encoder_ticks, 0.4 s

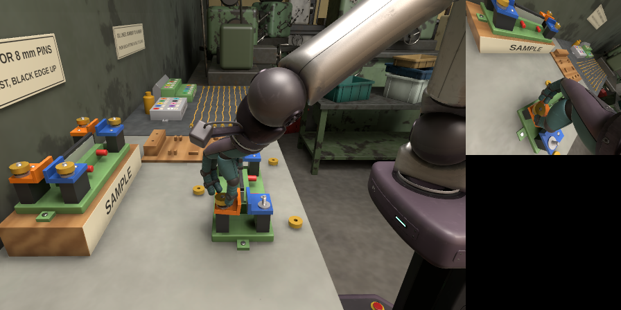R joints -47 23 -29 106 -33 50 97, 510 73 103, -1 0 -100, 56 -83 0, 32, tips 15 23 124, 23 70 125, 6 70 125, -10 41 61, -22 40 55. Torso joints 625. Base. Camera 502 531 408, -3 -90 -44, -100 2 1
1516,2309,1714,3250,1672,2611,3151,32,15,23,124,23,70,125,6,70,125,-10,41,61,-22,40,55,625,0,0,2048

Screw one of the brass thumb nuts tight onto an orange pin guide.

1698,2191,1830,3387,1679,2263,2639,32,15,23,124,23,69,125,6,70,125,-10,40,64,-21,39,58,625,0,0,2048
